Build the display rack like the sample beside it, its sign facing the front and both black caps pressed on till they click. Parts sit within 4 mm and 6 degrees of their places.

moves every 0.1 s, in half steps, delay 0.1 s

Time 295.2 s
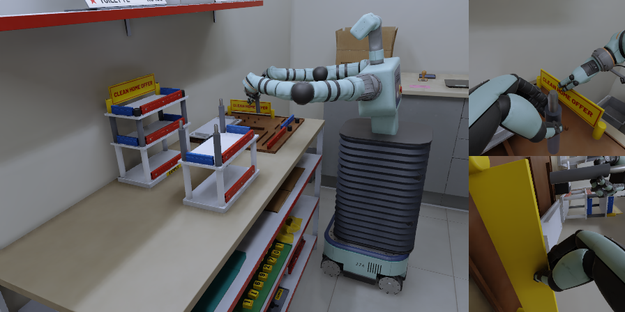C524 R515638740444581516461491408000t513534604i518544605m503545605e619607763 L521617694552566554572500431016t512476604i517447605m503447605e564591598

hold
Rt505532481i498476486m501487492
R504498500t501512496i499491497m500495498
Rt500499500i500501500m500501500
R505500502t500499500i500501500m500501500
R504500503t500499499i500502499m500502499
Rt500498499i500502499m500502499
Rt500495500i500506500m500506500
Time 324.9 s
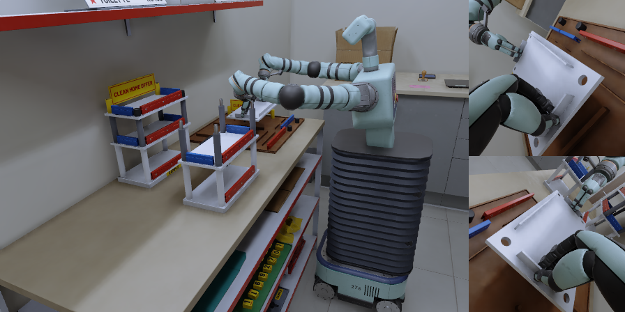C524 R531622702500600500460500409000t513534604i517543604m504544605e606595743 L503621638478597510459500409000t513466604i517456603m503457605e546583556

R529420533500502500500e504478505 L528420535e496464529
R529420533e516458510 L528420535500502500500e496462533
R531422532 L528420535
R531420532500502500500 L527422534
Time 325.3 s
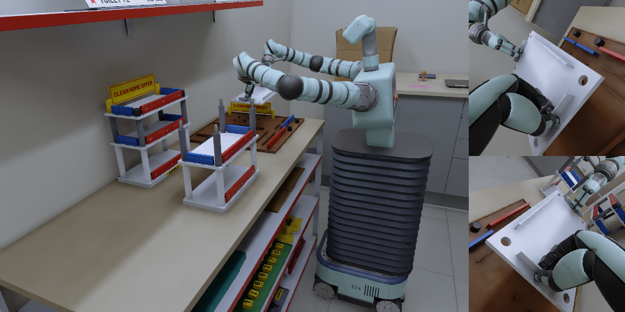C524 R537605709500600500459500409000t513534604i517543604m504544605e611586747 L509604645478597510458499409000t513466604i517457603m503457605e546575561

R529418533 L525420534
R529420533 L525422534
R528422531 L527422534501502502500
R528422531500502500500 L527422534
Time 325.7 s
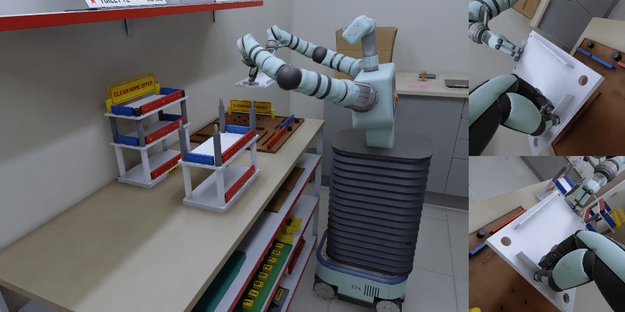C524 R543588716500600500458500409000t513534604i517543604m504544605e615576749 L514588653478597510458499409000t513466604i517457603m503456605e546568569

R526432527 L525432528
R523446520 L519448522
R514464511e492488488 L511466515
L506482504
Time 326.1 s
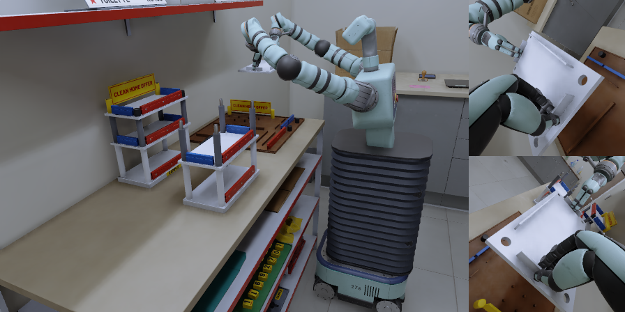C524 R548574722500600500457500410000t513534604i517543604m504544605e617568748 L518574659478597510457499410000t513466603i517456603m503456605e547561577

R502496499
hold
L504496498500500500500t504469481m502515491
hold
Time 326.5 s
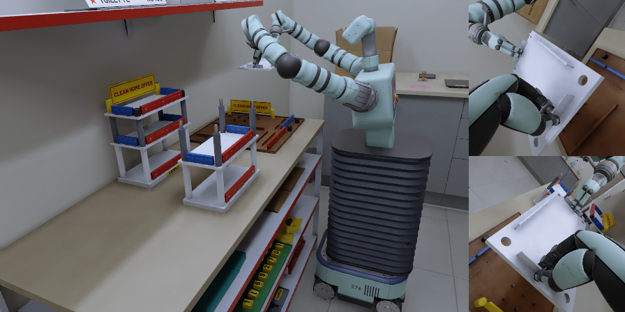C524 R548572723500600500457500410000t513534604i517543604m504544605e617568747 L519572660478597510457500410000t513466603i517456603m503456605e547560578

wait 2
L502498499
L503498496
L503498496
hold
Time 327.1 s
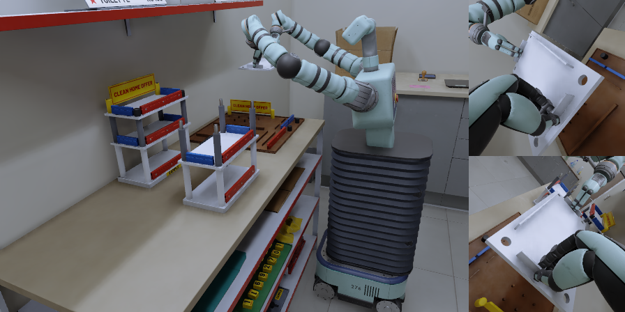C524 R548572723500600500457500410000t513534604i517543604m504544605e617568747 L519572660478597510456499410000t513466603i517456603m503456605e547560577

hold
hold
B500503500
B499509500
B498516500
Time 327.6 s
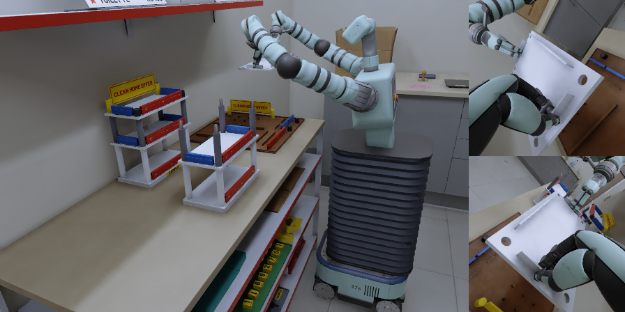C524 R548572723500600500457500410000t513534604i517543604m504544605e617568747 L519572660478597510457499410000t513466603i517456603m503456605e547560577

Lt504470482i500516491 B497522500
B496529500
B495535500
B495540500
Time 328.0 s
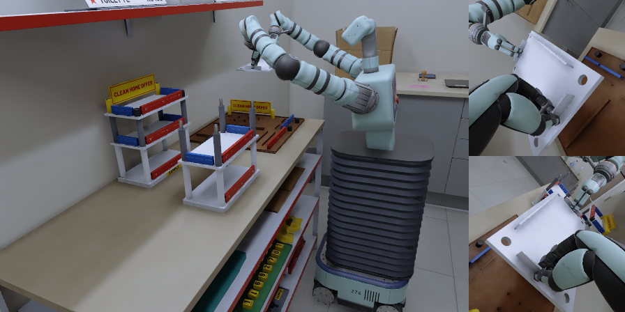C524 R545573714500600500457499410000t513534604i517544604m504544605e614568738 L516572651478597510457499410000t513466603i517456603m503456605e544560568

B494545500
B493550500
B493555500
B493559500
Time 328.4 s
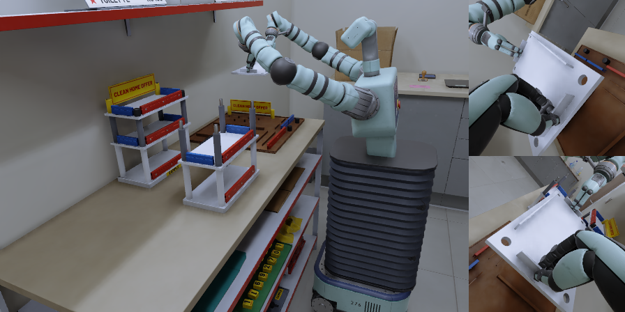C524 R539573695500600499457499410000t513534604i517544604m504544605e608568719 L510572632478597510457499410000t513466603i517456603m503456605e537560549

B492562499
B491564500
B491567500
B491569500
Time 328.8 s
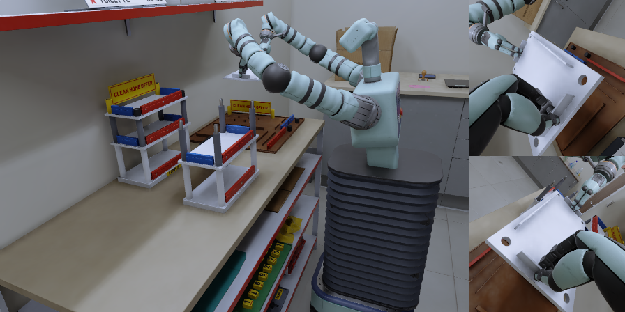C524 R530573668500600500457500410000t513534604i517544604m504544605e599568693 L501572605478597510456499410000t513466603i517456603m503456605e529560523

B491570500
Rt503531481 B491570500
B491570500
B491570500
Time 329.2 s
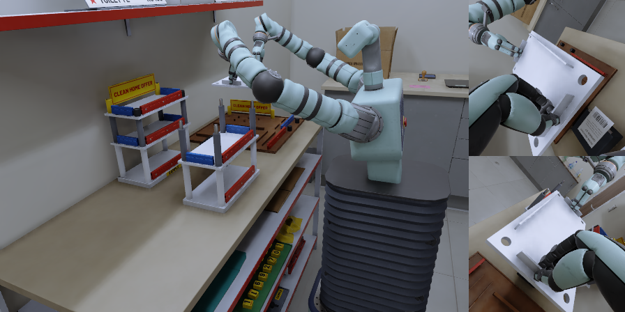C524 R521572638500600500457500410000t513534604i517544604m504544605e589568663 L491572575478597510456499410000t513466603i517456603m503456605e519560493

B491569500
B491566499
B492564500
B492561500
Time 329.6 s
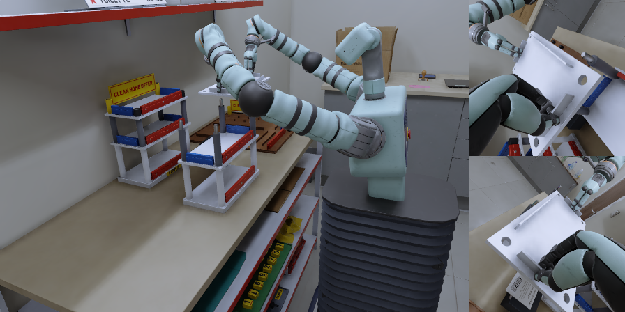C524 R511572609500600500457500410000t513535603i517544604m504544605e580568633 L481572546478597510456500410000t513466603i517456603m503456605e509560464

B492557500
Lt503470483 B493553500
B494548500
B494543500
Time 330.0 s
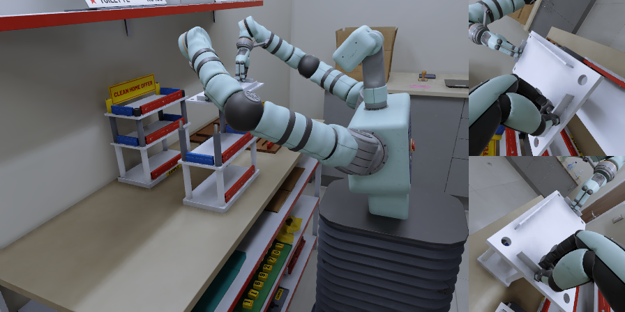C524 R503572584500600500457500410000t513535603i517544604m504544605e572568609 L473572521478597510456500410000t513466603i517456603m503456605e501560439

B495538500
B496532499
B497526500
B497520500
